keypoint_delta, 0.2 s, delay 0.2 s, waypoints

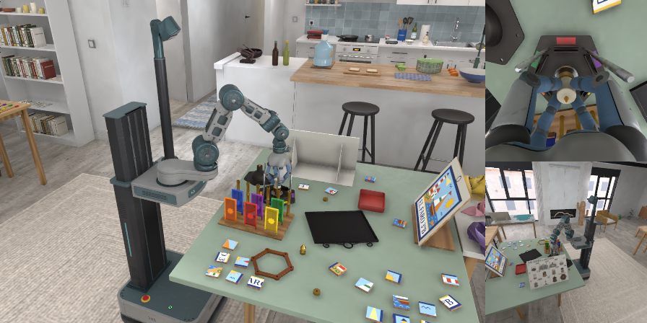R 170 907 1575, 0 100 -1, 16 -1 -99, 26, tips 0 -22 156, 23 0 157, 0 23 157, -22 0 157. Base. Camera 1801, 0 45 89, 100 0 0

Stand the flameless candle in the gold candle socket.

R499503499501500507502501496t500497500i503500500m500503500r496500500 B500500500
